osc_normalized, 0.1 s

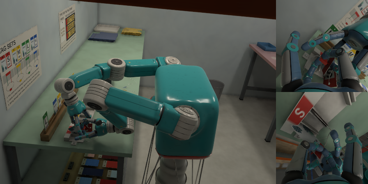R 463 62 74, -40 3 -92, -92 -3 40, 0, tips 0 -5 112, 76 0 122, 0 6 113, -76 0 122. L 472 93 73, 98 2 -20, 20 -4 98, 2, tips 0 8 110, 76 0 122, 0 -8 110, -76 0 121. Base. Camera 224 1045 788, 0 -89 -46, -100 -4 8

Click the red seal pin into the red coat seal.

[0.002, 0.003, 0.001, 0.000, 0.000, 0.000, 1.00, 0.000, 0.000, 0.000, 0.000, 0.000, 0.000, 0.000, 0.000, 0.000, 0.000, 0.000, 0.000, -0.004, -0.005, -0.001, 0.000, 0.000, 0.000, 1.00, 0.000, 0.000, 0.000, 0.000, 0.000, 0.000, 0.000, 0.000, 0.000, 0.000, 0.000, 0.000, 0.000, 0.000, 0.000]
